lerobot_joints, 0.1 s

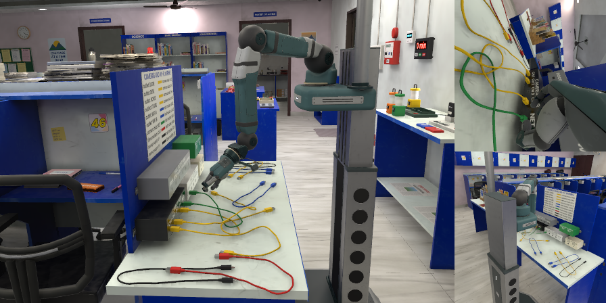R joints -37 71 110 -57 -38, 491 315 88, 54 -6 -84, 38 91 17, 18, tips 16 24 106, 17 70 108, 6 43 74. Torso joints 851. Base. Camera 329 1563 546, 7 -97 -24, -100 -6 -3
{"j1.pos": -37.1, "j2.pos": 71.4, "j3.pos": 110.0, "j4.pos": -56.9, "j5.pos": -38.3, "grip.pos": 18, "thumb_x.pos": 16.5, "thumb_y.pos": 24.0, "thumb_z.pos": 106.0, "index_x.pos": 16.9, "index_y.pos": 70.2, "index_z.pos": 107.8, "middle_x.pos": 6.5, "middle_y.pos": 43.1, "middle_z.pos": 73.8, "t1.pos": 850.9, "forward.pos": 0.0, "left.pos": 0.0, "turn_left.pos": 0.0}

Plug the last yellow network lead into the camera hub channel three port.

{"j1.pos": -30.2, "j2.pos": 70.7, "j3.pos": 117.8, "j4.pos": -63.1, "j5.pos": -29.0, "grip.pos": 18, "thumb_x.pos": 16.4, "thumb_y.pos": 23.8, "thumb_z.pos": 106.0, "index_x.pos": 16.4, "index_y.pos": 69.6, "index_z.pos": 107.7, "middle_x.pos": 6.5, "middle_y.pos": 43.1, "middle_z.pos": 73.9, "t1.pos": 850.9, "forward.pos": 0.0, "left.pos": 0.0, "turn_left.pos": 0.0}
